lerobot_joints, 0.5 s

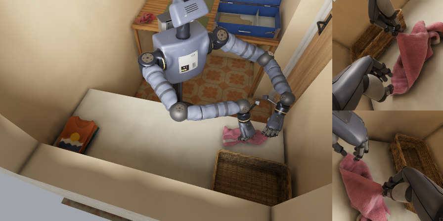R joints 81 0 -88 74 55 -79 70, 570 108 107, -18 -1 -98, 98 11 -18, 0, tips 14 44 125, 23 55 127, 4 46 125, -13 47 122, -28 49 109. L joints 55 51 -58 81 95 -56 -42, 600 254 68, 5 -7 -100, -54 84 -9, 16, tips 13 -31 122, 23 -64 128, 3 -60 126, -13 -60 121, -27 -62 109. Torso joints 658. Base. Camera 861 -452 1110, -53 20 -82, 43 90 -6
{"right_j1.pos": 80.5, "right_j2.pos": 0.2, "right_j3.pos": -87.9, "right_j4.pos": 73.5, "right_j5.pos": 55.5, "right_j6.pos": -79.0, "right_j7.pos": 69.6, "right_grip.pos": 0, "right_thumb_x.pos": 13.7, "right_thumb_y.pos": 43.6, "right_thumb_z.pos": 125.2, "right_index_x.pos": 23.4, "right_index_y.pos": 55.4, "right_index_z.pos": 127.1, "right_middle_x.pos": 4.4, "right_middle_y.pos": 46.4, "right_middle_z.pos": 124.7, "right_ring_x.pos": -12.6, "right_ring_y.pos": 47.2, "right_ring_z.pos": 121.6, "right_little_x.pos": -27.9, "right_little_y.pos": 49.1, "right_little_z.pos": 109.2, "left_j1.pos": 54.8, "left_j2.pos": 51.2, "left_j3.pos": -57.6, "left_j4.pos": 81.0, "left_j5.pos": 95.1, "left_j6.pos": -56.2, "left_j7.pos": -42.0, "left_grip.pos": 17, "left_thumb_x.pos": 13.4, "left_thumb_y.pos": -31.1, "left_thumb_z.pos": 122.3, "left_index_x.pos": 23.5, "left_index_y.pos": -63.9, "left_index_z.pos": 127.7, "left_middle_x.pos": 3.1, "left_middle_y.pos": -60.4, "left_middle_z.pos": 125.7, "left_ring_x.pos": -12.7, "left_ring_y.pos": -60.3, "left_ring_z.pos": 121.4, "left_little_x.pos": -27.3, "left_little_y.pos": -61.8, "left_little_z.pos": 109.2, "t1.pos": 658.0, "forward.pos": 0.0, "left.pos": 0.0, "turn_left.pos": 0.0}

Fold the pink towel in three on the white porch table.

{"right_j1.pos": 80.5, "right_j2.pos": 0.2, "right_j3.pos": -87.9, "right_j4.pos": 73.5, "right_j5.pos": 55.5, "right_j6.pos": -79.0, "right_j7.pos": 69.6, "right_grip.pos": 0, "right_thumb_x.pos": 19.4, "right_thumb_y.pos": 81.3, "right_thumb_z.pos": 106.3, "right_index_x.pos": 18.5, "right_index_y.pos": 30.2, "right_index_z.pos": 115.8, "right_middle_x.pos": 5.0, "right_middle_y.pos": 37.4, "right_middle_z.pos": 119.6, "right_ring_x.pos": -12.6, "right_ring_y.pos": 47.2, "right_ring_z.pos": 121.6, "right_little_x.pos": -27.9, "right_little_y.pos": 49.0, "right_little_z.pos": 109.2, "left_j1.pos": 54.7, "left_j2.pos": 49.8, "left_j3.pos": -57.2, "left_j4.pos": 77.7, "left_j5.pos": 97.2, "left_j6.pos": -58.3, "left_j7.pos": -48.0, "left_grip.pos": 33, "left_thumb_x.pos": 14.7, "left_thumb_y.pos": -24.9, "left_thumb_z.pos": 124.1, "left_index_x.pos": 21.3, "left_index_y.pos": -69.5, "left_index_z.pos": 125.9, "left_middle_x.pos": 3.7, "left_middle_y.pos": -69.1, "left_middle_z.pos": 125.8, "left_ring_x.pos": -12.7, "left_ring_y.pos": -69.7, "left_ring_z.pos": 121.4, "left_little_x.pos": -27.4, "left_little_y.pos": -71.3, "left_little_z.pos": 109.2, "t1.pos": 658.0, "forward.pos": 0.0, "left.pos": 0.0, "turn_left.pos": 0.0}
